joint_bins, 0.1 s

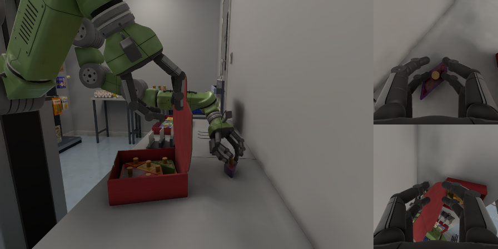R joints 16 -12 78 67 93 -151 -141, 540 -210 1029, 37 38 -85, -80 -33 -50, 24, tips 18 -20 146, 18 20 147, -18 20 147, -18 -20 146. L joints 6 10 49 29 68 -79 41, 684 96 820, 43 -62 -66, -82 -58 0, 24, tips 18 20 147, 18 -20 147, -18 -20 146, -18 20 147. Torso joints 668. Base. Camera 654 -579 1083, -19 96 -23, 98 20 1

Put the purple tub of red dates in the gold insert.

128 128 128 128 128 128 128 48 128 128 128 128 128 128 128 128 128 128 128 128 128 128 128 128 128 128 128 27 128 128 128 128 128 128 128 128 128 128 128 128 128 128 128 128
